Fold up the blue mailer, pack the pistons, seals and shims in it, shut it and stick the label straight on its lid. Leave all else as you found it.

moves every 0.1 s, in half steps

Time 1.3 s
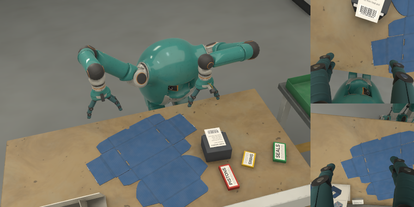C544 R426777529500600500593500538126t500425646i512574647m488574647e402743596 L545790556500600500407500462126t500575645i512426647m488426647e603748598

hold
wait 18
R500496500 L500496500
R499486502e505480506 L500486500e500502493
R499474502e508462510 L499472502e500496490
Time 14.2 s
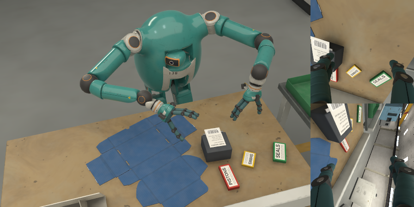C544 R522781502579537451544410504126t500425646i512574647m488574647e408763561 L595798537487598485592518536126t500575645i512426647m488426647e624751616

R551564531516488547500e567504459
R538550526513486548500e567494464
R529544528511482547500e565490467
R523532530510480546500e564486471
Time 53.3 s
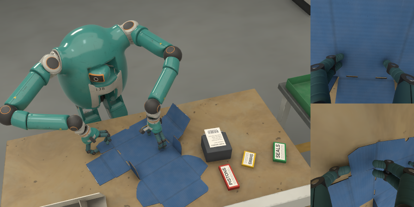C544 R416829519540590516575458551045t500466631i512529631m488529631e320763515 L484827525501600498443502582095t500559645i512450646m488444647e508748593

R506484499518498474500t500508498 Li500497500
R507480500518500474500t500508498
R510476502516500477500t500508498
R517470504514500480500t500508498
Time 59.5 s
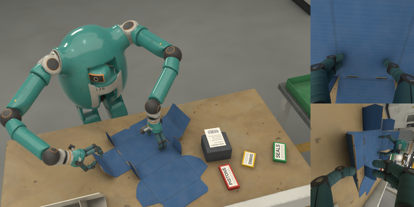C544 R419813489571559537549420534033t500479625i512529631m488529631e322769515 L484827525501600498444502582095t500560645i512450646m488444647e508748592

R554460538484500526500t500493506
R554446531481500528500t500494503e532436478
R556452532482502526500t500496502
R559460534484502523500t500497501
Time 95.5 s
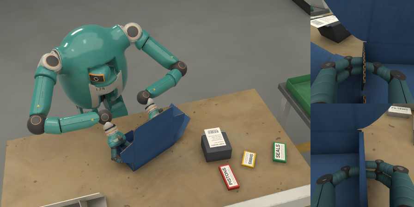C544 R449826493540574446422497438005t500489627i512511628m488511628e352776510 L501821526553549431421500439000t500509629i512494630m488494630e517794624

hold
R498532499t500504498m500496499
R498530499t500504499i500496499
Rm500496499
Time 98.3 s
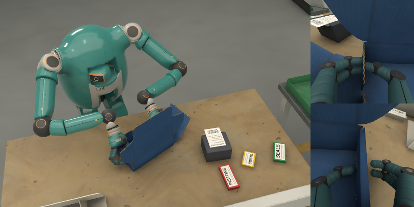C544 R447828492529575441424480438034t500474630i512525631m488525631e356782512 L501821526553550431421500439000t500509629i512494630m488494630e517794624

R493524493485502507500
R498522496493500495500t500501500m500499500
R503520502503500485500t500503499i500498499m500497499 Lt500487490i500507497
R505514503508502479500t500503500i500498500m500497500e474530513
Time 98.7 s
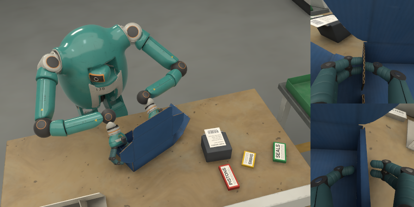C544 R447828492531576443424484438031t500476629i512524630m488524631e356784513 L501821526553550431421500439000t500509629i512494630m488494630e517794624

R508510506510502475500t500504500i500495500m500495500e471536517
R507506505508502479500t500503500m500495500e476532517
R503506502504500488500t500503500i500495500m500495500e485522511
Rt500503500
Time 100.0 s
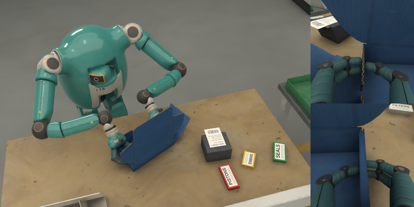C544 R448827493539575447422497438010t500487629i512514631m488513631e352789515 L500819526552550431420500440007t500514630i512490630m488490630e515797625

Rt500504500 L489466516e485524507
Rt500499500 L489462516t500505500e485522504
Rt500500499i500498499m500497499 L487462515e482522502
Ri500497499 L497456522501500506500t500494499i500501500m500501500e483524507
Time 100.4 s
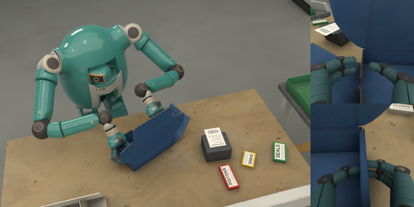C544 R449827493539575447422497437009t500488630i512514631m488514631e352789515 L498810530552550431420500440026t500522630i512479630m488479631e512802626

Rt500502499 L515442535503502517500t500492498i500503499m500503499e487528522
Rt500502499 L543436550504506529500t500496499i500505500m500505500e503518538
L571438562506510543500t500499499i500501500m500501500e529494557
L590462567512512552500t500501501i500501501m500502501
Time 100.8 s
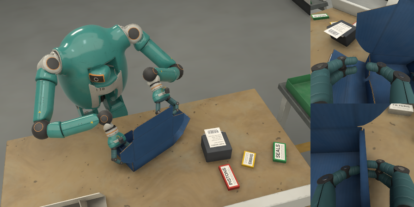C544 R448828493539575447422497438007t500488629i512513630m488513631e352789515 L506797540537562431420484443017t500517629i512483630m488482630e513804634

L597500568514514556500t500501500i500501500m500501500
L592540567514516561500t500499499i500502499m500502499
L582568567509516565500t500500499i500501500m500501500
L561584560503516563500t500498499i500502499m500502499
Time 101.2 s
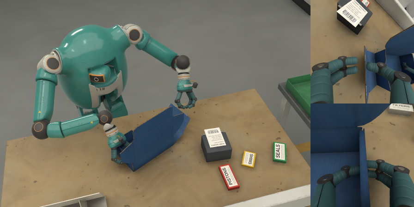C544 R448828493539575447422497438007t500488629i512513630m488513631e352789515 L524804555498576435427455449016t500517629i512484630m488484630e517804652

L536592542500512556500t500500501i500500501m500501500
L509584519500508542500
L488564496500506522500t500501501i500500501
L479542488500502507500
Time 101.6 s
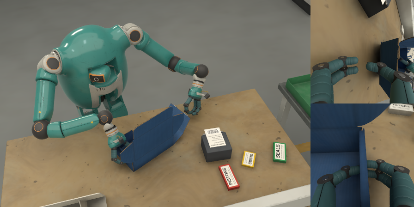C544 R448828493539575447422497438007t500489629i512513630m488513631e352789515 L528819560471571436441434454016t500517629i512484631m488484630e511811657

L487520491
hold
hold
L500500500
hold
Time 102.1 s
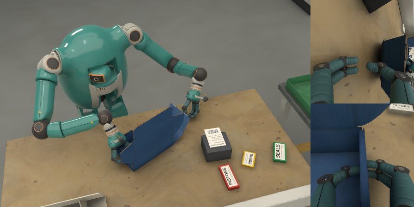C544 R448828493539575447422497438007t500489629i512513630m488513631e352789515 L526823559470571436442433454016t500517629i512484631m488484630e510812657

L500500500
L499500502
hold
hold
hold
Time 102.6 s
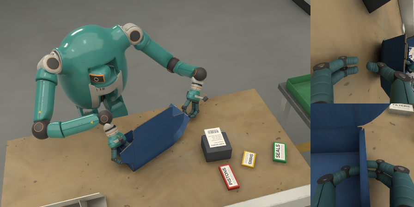C544 R448828493539575447422497438007t500489629i512513630m488513631e352789515 L525823559470571436442433454016t500517629i512484631m488484630e510812657

R503516500t500503499i500497499m500497499 L485502490502500501500t500501500i500499500m500498501
R504520498498498499500t500507496i500494497m500493497 L469502478502498501500t500504500i500496500m500495501
R504522498t500511493i500490495m500490494 L465500473498498503500t500506500i500494500m500494500
Rt500511493i500489495m500489494 L469498474497500505500t500503500i500497500m500497500
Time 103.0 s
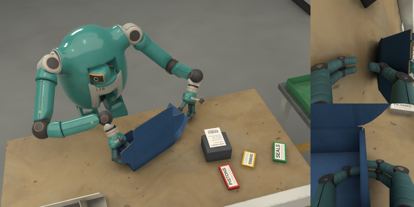C544 R449828493540576448423497437004t500491628i512512630m488512630e352790515 L519823555469570435443432454024t500521630i512480631m488480631e509813655

Rt500511492m500489494 L474496474497500505500t500508500i500492500m500492500
R501520498i500489495 L474492474495500507500
Rt500511493 L474490474495500507500t500506500
L474490474495500507500t500502500i500499500m500499500
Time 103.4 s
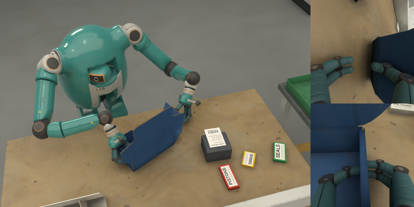C544 R449828493539576448422497437004t500491628i512512630m488512630e352790515 L513821550466566433446428456037t500528629i512474631m488473631e507815651

L472490473495500507500t500506500i500496500m500496500
L471490475494500508500t500504502i500498500m500498500
L471486472491500509500t500507501i500495500m500496500
L467484470491500509500i500497500
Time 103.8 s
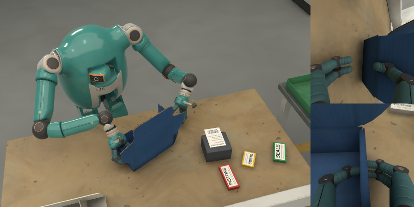C544 R449828493540576448422497437004t500491628i512512630m488512630e352790515 L507818545462560430451423460045t500533630i512470631m488471631e504817648

L464478468494500508500t500505500i500496500m500496500
L462474466t500504500i500498500
L462472466501496496500m500498500
L461474465505494486500t500499500m500500499
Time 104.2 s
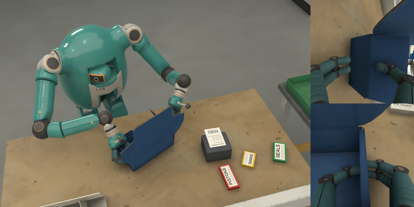C544 R449828493540576448423497437004t500491628i512512630m488512630e352790515 L498813538463560429452422460052t500536630i512468631m488468631e502817642

L461484465509492477500t500498500
L464496468511490471500t500495500i500502500m500503500
L474506474510490468500m500502500
L482514480511490466500t500496500i500504499m500504500
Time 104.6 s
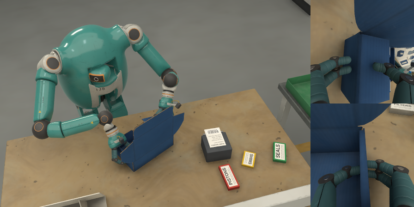C544 R449828493540576448423497437004t500491628i512512630m488512630e352790515 L492812532483570431439437451044t500530629i512469631m488470630e503814634

L490518486514492466500t500500501i500501500m500501500
L495520487514492466500t500500501
L498522489514494466500t500498501i500501500m500501500
L500522490515494464500t500497500i500503499m500503499
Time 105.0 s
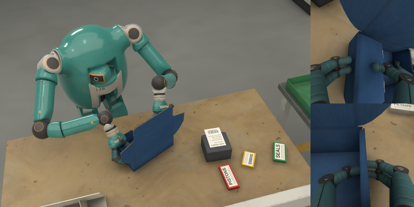C544 R449828493540576448423497437004t500491628i512512630m488512630e352790515 L491815530505578438429459443041t500528629i512471631m488470630e503811628

L503522492514494463500
L505522493512496465500
L506522495512498465500
L508522496512498465500t500499501
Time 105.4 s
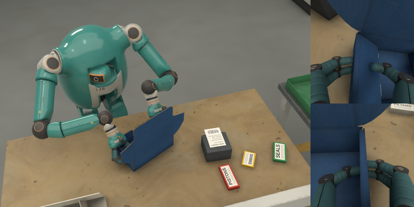C544 R449828493540576448422497437004t500491628i512512630m488512630e352790515 L492818530525579444423481439037t500527628i512473630m488472629e503808622

L509524497512498469500
L511526498510498475500t500498500i500501500m500501500e502490490
L512524496505498482500m500502500
L512520496502500487500t500498500
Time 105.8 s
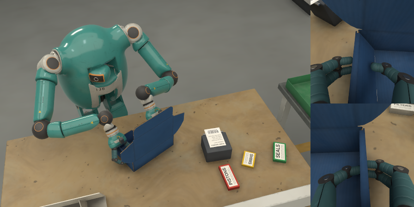C544 R449828493540576448423497437004t500491628i512512630m488512630e352789515 L494822529542575449422500437035t500526628i512474630m488474629e503807619

L515516503503500492500t500498500i500501500
L519510508i500501500m500501500
L515506506t500497500i500502500m500502500
Lm500502500
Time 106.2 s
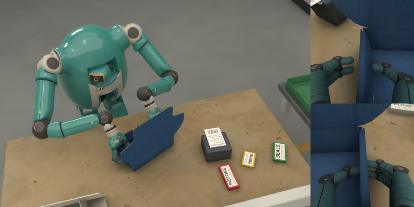C544 R449828493540576448423497437004t500491628i512512630m488512630e352790515 L496824531543575449422503437033t500526629i512476630m488476629e504807621

Lt500496499i500503500m500502500
Lt500495499m500503500
Lt500494498i500503499
Lt500493498i500503499m500503500
Lt500492497i500503499m500503499
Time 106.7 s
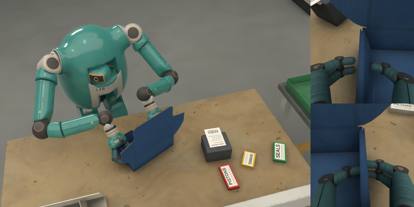C544 R449828493540576448423497437004t500491628i512512630m488512630e352790515 L496824530543575449422503437029t500524629i512479629m488478629e504807621

Lt500492497i500503499m500503499
Lt500491497i500504499m500504499
Lt500491497i500504499m500504499
Lt500490496i500504499m500504499
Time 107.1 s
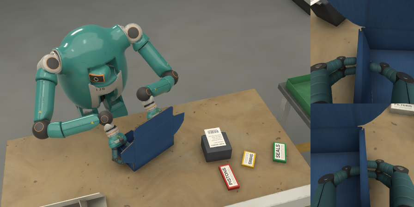C544 R449828493540576448423497437004t500491628i512512630m488512630e352790515 L496824530543575449422503437023t500522629i512482628m488482628e504807621

Lt500490496i500504499m500504499
Lt500489495i500504499m500504499
Lt500488495i500505499
Lm500504499
Lt500487494i500505498
Lm500505498
Lt500487493i500506498
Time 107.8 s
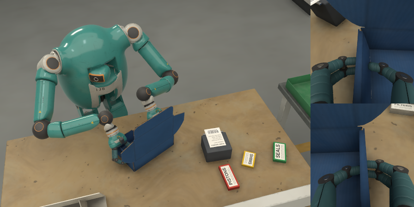C544 R449828493540576448423497437004t500491628i512512630m488512630e352790515 L496824530543575449422502437019t500520630i512484629m488484628e504807621

Lt500486492i500506497
Li500507497m500506497
Lt500485492
L510506502
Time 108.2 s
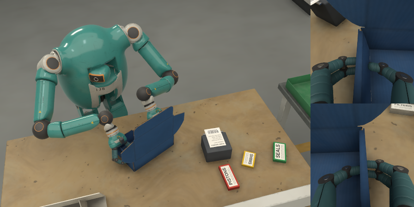C544 R449828493540576448423497437004t500491628i512512630m488512630e352790515 L496824530543575449422502437019t500520629i512484629m488485628e504807621

L510512502
L510514502
L510514502504498498500
hold
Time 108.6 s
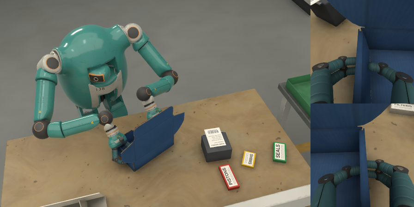C544 R449828493540576448423497437004t500491628i512512630m488512630e353789515 L496824530543574449422502437019t500520629i512484629m488485628e504807621

hold
L512504504
L512494504
L510492502
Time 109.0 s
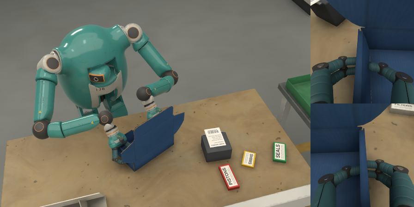C544 R449828493540576448423497437004t500491628i512512630m488512630e353790515 L496824531543575450422503437018t500520630i512485629m488485628e504807621

hold
hold
Lt500485491i500509496m500508497
Lt500485492
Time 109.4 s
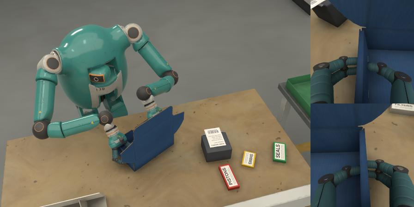C544 R449828493540576448423498437004t500491628i512512630m488512630e352790515 L496823531544575450422503437014t500517629i512486628m488486628e504807621

hold
Li500509497m500508498
L504498501t500487493
L503492500i500508497m500507498
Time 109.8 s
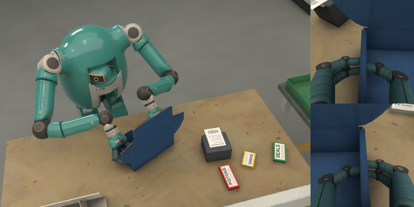C544 R449828493540576448423498436004t500491628i512512630m488512630e352790515 L497823531544575450423504437005t500512628i512490628m488490628e504807621

L501492498t500488494i500508497m500507497
Lt500488493i500509496m500508497
Lm500509496
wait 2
L502514497t500489493i500508496m500507496e504500508
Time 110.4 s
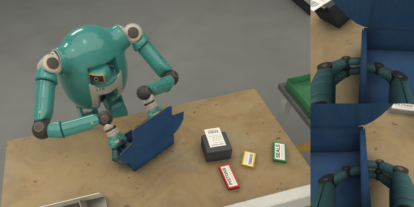C544 R449828493540576448423498436004t500490629i512512630m488511630e352789515 L497822531544575450423504437004t500512629i512490629m488490629e504806620

L501530498t500491495i500507497m500506497e501506513
L501532498t500493496i500505497m500505498e498510513
L501530498
L500532500i500506498
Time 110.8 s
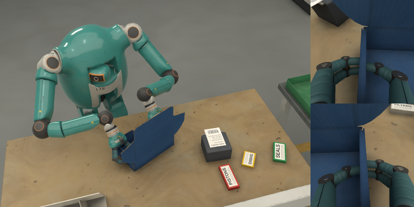C544 R449828493540575448423497437004t500491629i512512630m488512630e353789516 L497825531544574449423503437005t500511628i512489628m488490628e504807622

L500530500t500494497i500506498m500505498
L500526500t500493497i500504499m500504499
hold
hold
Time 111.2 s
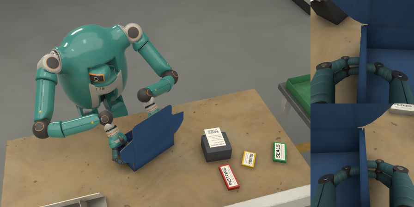C544 R449828493540576448422497437004t500491629i512512630m488512630e353789516 L497826531544574450423503437005t500511628i512489628m488489629e504807622

Lm500504499
Lt500494498i500504499
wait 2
L502528501
L502532501
